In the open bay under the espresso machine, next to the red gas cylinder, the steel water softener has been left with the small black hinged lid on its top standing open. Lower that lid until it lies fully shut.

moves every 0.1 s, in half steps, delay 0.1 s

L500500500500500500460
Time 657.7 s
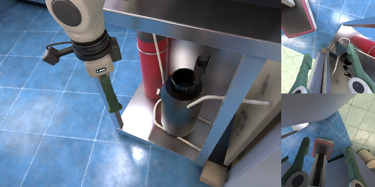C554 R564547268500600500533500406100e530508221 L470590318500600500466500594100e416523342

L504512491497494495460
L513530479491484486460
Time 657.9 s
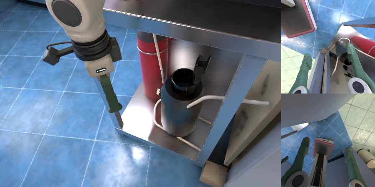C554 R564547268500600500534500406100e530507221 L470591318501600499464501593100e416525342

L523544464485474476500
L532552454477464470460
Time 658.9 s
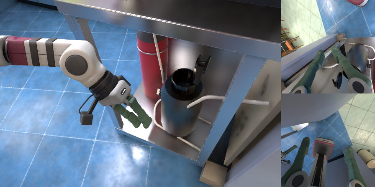C554 R564547268500600500534500406100e530507221 L491614308562572469432569524014e398564323

L539522532465454473500
L539518536465452475500
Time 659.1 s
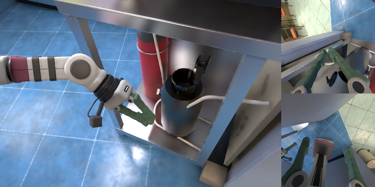C554 R564547268500600500534500406100e530507221 L495616312574561472437577502000e397572316

L540514537465452475500
L540512539465452475500
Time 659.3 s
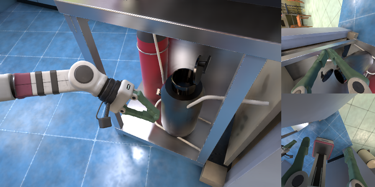C554 R564547268500600500534500406100e530507221 L500618316584550479446582480000e398579309

L540510539465452475500
L541510541467452475500
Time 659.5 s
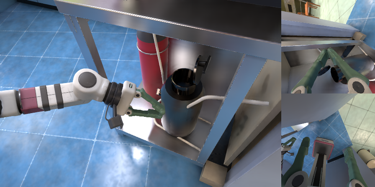C554 R564547268500600500534500406100e530507221 L504619320591540489459582459000e401586302

L543510541467450475500
L547510542466450477500
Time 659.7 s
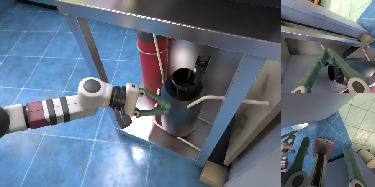C554 R564547268500600500534500406100e530507221 L508621325595531501475578443000e405591296

L548510540465450481500
L549508537465448483500
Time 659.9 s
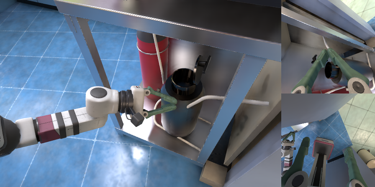C554 R564547268500600500534500406100e530507221 L514622329595525516493571429000e411596290

L549504535464446485500
L552500533462448487500
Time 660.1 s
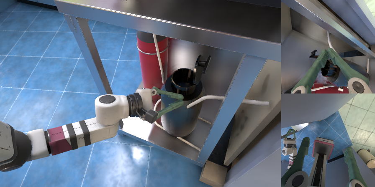C554 R564547268500600500534500406100e530507221 L519623333592524532512560421000e419599284

L552498533459448490500
L552496531457450492500
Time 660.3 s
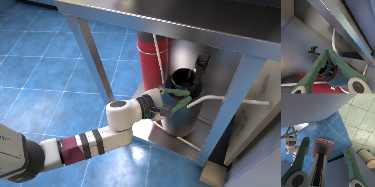C554 R564547268500600500534500406100e530507221 L525624337585526545530546416000e427602280

L552492531452452494500
L552492531450456496500
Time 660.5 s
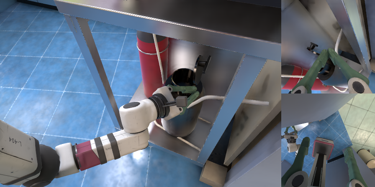C554 R564547268500600500534500406100e530507221 L530623340577533555546530416000e437602279

L552490525451464498500
L545490519458472502500
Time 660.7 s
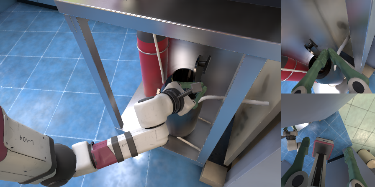C554 R564547268500600500534500406100e530507221 L536623343569544557558513420000e446602281

L533492510468480503500
L521494505477488503500
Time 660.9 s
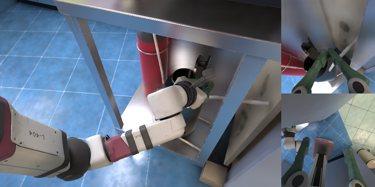C554 R564547268500600500534500406100e530507221 L540622344564552556564504423000e452600283

L514494503487494503500
hold
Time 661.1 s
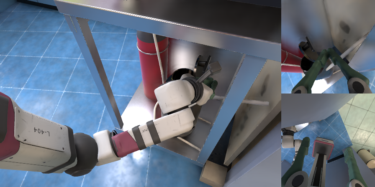C554 R564547268500600500534500406100e530507221 L542621344562556555566500425000e455599285

hold
hold
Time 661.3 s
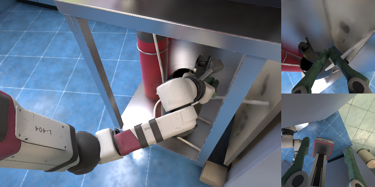C554 R564547268500600500534500406100e530507221 L542621344562556555566500425000e455599285

L511502515
L522506528500504498500
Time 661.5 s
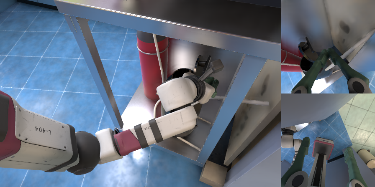C554 R564547268500600500534500406100e530507221 L543621346562556555566500425000e456599286

L529506542503504497500
L525506551
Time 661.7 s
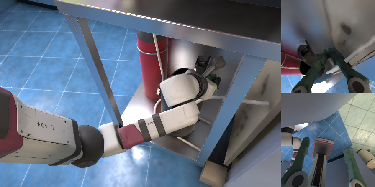C554 R564547268500600500534500406100e530507221 L546622350564555554565500424000e458597290

L508502551500496498500
L486498548500492498500
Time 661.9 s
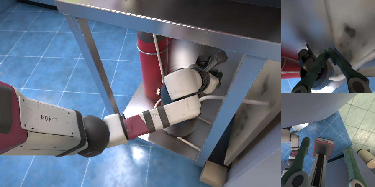C554 R564547268500600500534500406100e530507221 L547623356563554555566500425000e460595295

L468494538500492498500
L456496528500492500500
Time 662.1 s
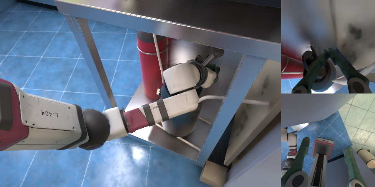C554 R564547268500600500533500406100e530507221 L544622360562554557568500427000e458595297

L448500528500490502500
L441506529500490502500
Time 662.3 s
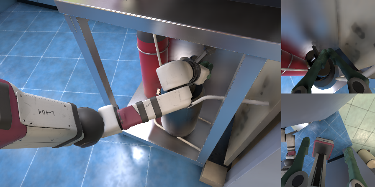C554 R564547268500600500534500406100e530507221 L537622364559555560572500430000e454596299

L440512529500490502500
L440520527500488500500
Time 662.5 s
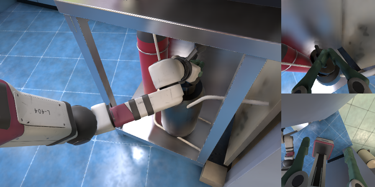C554 R564547268500600500534500406100e530507221 L532623367557555561573500432000e450596300

L447530524500490500500
L454534522500492502500
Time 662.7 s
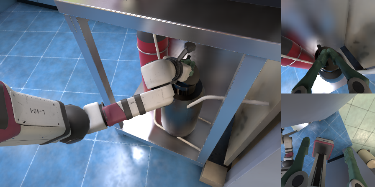C554 R564547268500600500534500406100e530507221 L526627370554555564576500435000e445596301

L463534516500494500500
L472532512500494500500
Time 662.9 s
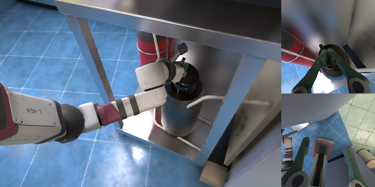C554 R564547268500600500534500406100e530507221 L521630372553555565578500437000e443596301

L481524510
L486518507500498500500
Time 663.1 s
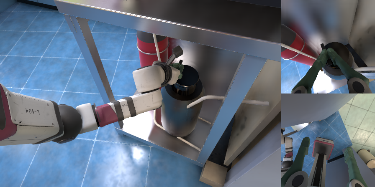C554 R564547268500600500534500406100e530507221 L519633373551555566579500438000e442597301

L491512502500498500500
L498510501
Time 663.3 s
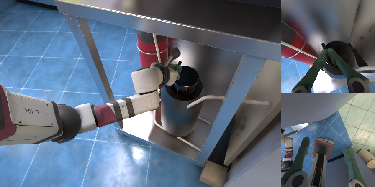C554 R564547268500600500534500406100e530507221 L518635373551555566579500439000e442597301

L500508500
L500510500
